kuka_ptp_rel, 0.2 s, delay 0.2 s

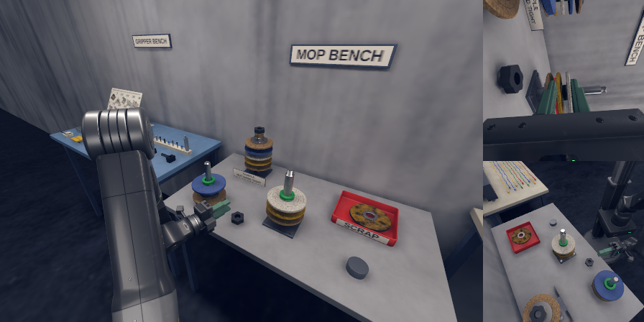R joints 17 45 107 70 -80 64, 400 -340 116, 10 -100 0, 0 0 100, 21. Torso joints 346. Camera -95 -54 633, 71 -51 -50, -58 -81 0

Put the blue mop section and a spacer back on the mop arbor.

PTP_REL {A1 -4.16, A2 1.51, A3 -4.70, A4 3.33, A5 -1.00, A6 -3.65}
